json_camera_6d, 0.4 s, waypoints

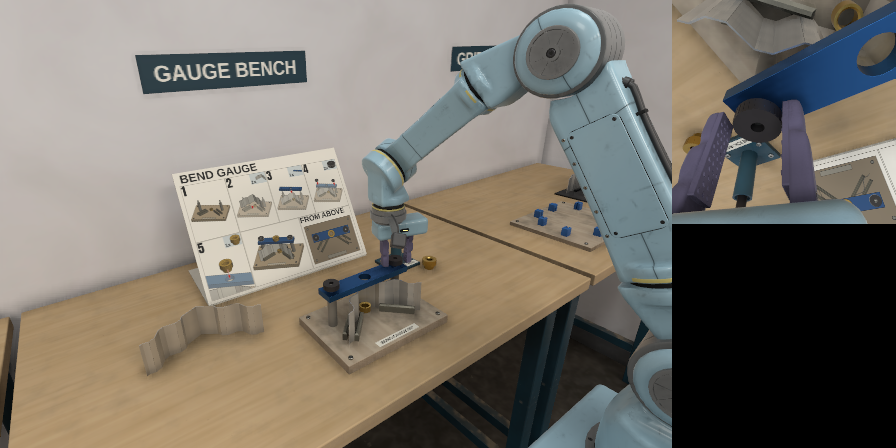R 104 72 807, 4 92 39, -96 14 -25, 38. Camera 492, -3 -92 -39
{"arm": {"position": [0.104, 0.072, 0.807], "rotation": [0.289, 0.362, -0.886, -0.957, 0.145, -0.253], "gripper": 0.038}}

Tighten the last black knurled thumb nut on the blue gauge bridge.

{"arm": {"position": [0.114, 0.076, 0.796], "rotation": [0.935, 0.100, -0.340, -0.353, 0.372, -0.859], "gripper": 0.038}}
